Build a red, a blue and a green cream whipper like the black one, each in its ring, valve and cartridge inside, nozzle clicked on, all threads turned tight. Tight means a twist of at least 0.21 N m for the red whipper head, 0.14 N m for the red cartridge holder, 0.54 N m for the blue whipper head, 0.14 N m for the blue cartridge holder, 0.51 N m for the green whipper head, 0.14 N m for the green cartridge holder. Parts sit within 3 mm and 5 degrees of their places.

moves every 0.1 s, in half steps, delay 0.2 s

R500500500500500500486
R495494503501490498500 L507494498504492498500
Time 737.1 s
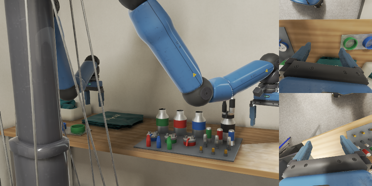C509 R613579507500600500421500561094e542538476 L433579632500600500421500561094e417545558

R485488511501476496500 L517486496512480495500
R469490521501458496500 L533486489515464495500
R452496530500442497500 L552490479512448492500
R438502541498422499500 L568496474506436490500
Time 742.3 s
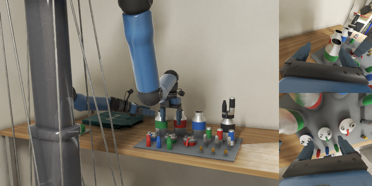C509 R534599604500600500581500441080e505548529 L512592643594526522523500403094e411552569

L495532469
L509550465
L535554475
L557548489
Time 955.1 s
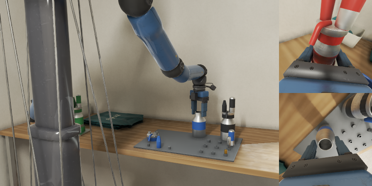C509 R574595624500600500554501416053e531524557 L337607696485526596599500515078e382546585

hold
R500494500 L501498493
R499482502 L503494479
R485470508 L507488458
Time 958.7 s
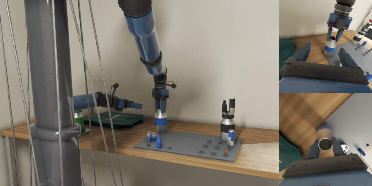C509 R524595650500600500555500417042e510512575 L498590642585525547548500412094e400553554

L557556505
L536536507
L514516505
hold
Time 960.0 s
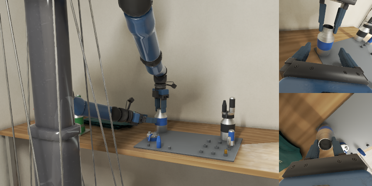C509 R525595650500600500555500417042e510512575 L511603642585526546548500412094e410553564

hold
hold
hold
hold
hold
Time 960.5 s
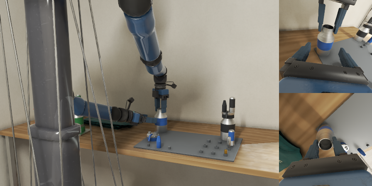C509 R525595650500600500555500417061e510512575 L511603642585526546548500412094e410553564

hold
hold
R500492500 L493496496
R500480500 L481494489
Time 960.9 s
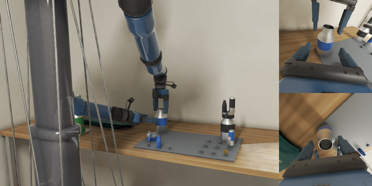C509 R525595650500600500555500417080e510512575 L511603642585526546548500412094e410553564

R497464495500496500500 L463490478
R493452483500488500500 L447482470
R485464460500478500500 L441480494
R472498428500470500500 L448484542
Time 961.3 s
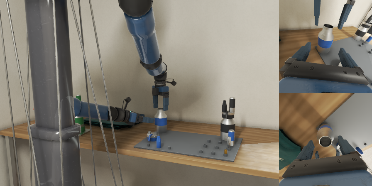C509 R524588649500600500558500419080e509518571 L503601638585526546548500412094e403553557

R465532409500464500500 L463490582
R465558406500460500500 L484502603
R467572413498460499500 L504514599
R471576421498462499500 L516522575
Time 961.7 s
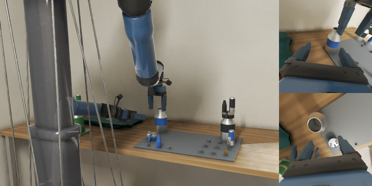C509 R517592631500600501577501437080e503537552 L495599653585525546548500412094e406553563

R476568436500468500500 L519522546
R483556453500476500500 L511510518
R490540472500484500500
R495518488500492500500
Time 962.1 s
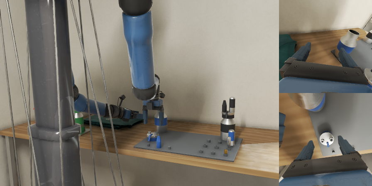C509 R512607618500600500590500457080e500545538 L499602664585525546548500412094e413550576

hold
hold
hold
R500500500
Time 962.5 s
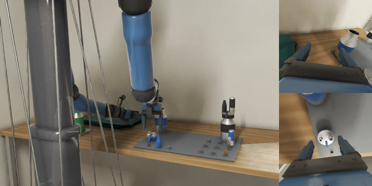C509 R511610616501600501592500461080e499546537 L499602664585526546548500412094e413550575

R501506498
R500520497499500502500
R500532497
R501536498
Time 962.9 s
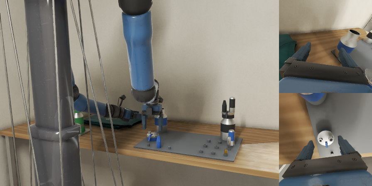C509 R511612616500600500592500460080e500546537 L499602664585526546548500412094e413550575

R502534501
R500528500
R500518500 L500500500
hold
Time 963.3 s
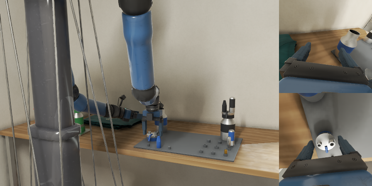C509 R511619616500600500592500460080e500545538 L499603664585526546548500412094e413550575

R500500500
hold
hold
R500500500500500500471
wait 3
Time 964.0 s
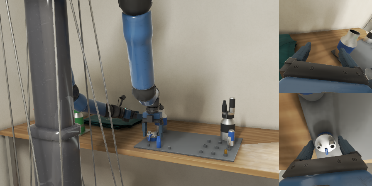C509 R511620616500600500592500460080e500545538 L499603664585526546548500412094e413550576

hold
hold
R500494500
R500482500
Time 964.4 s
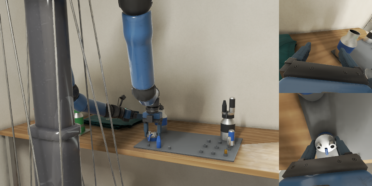C509 R511620616500600500592500460062e500545538 L499603664585526546548500412094e413550576

R500466500500502500500
R500450500500508500500
R503432505500514500500 L500498494
R507412517499522502500 L498496485
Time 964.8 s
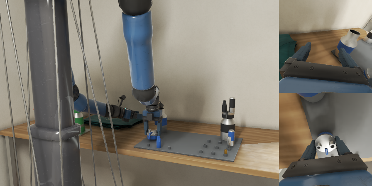C509 R511613616500600500591500458062e500546537 L499603664585526546548500412094e413550576

R512400535499530502500 L502496470
R519400554500534500500 L520498459
R526408568500536500500 L542504449
R531422580500534500500 L568508437
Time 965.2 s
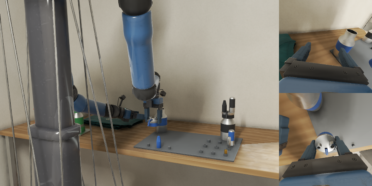C509 R513596621499600500582501443062e502542544 L499602659585526546548500412094e411552571

R534438588500532500500 L583512442
R534462588500530500500 L583516472
R529484579501526498500 L574518501500502503500
R521508558501520498500 L556516517
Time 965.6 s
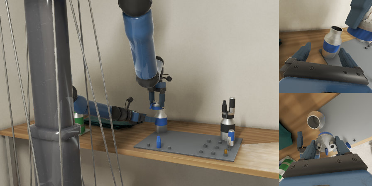C509 R521580639499600500565500424062e507527563 L514604647585526547548500412094e417551571

R512522535501514498500 L540512519500500500500
R504526514501508498500 L527508515
R499520502 L518504510
R497510497502502501500
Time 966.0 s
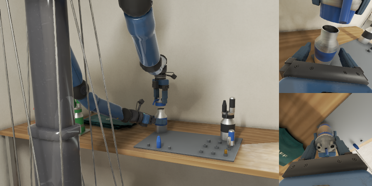C509 R525583650500600500553500415062e509517572 L526608651585526546548500412094e428546580

L501500498
R501500498500500500500
hold
L500498500500500500466
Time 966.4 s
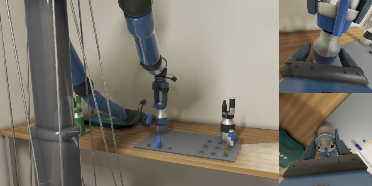C509 R525585650499600501552501415062e509517572 L527608651585526546548501412094e430545581

hold
hold
hold
hold
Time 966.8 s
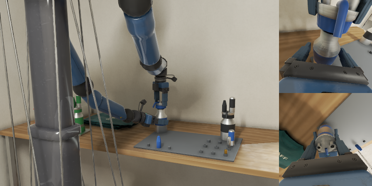C509 R525585650500600500552500415062e509517572 L528608651585526546548500412086e430545581

hold
hold
hold
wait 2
R499502502
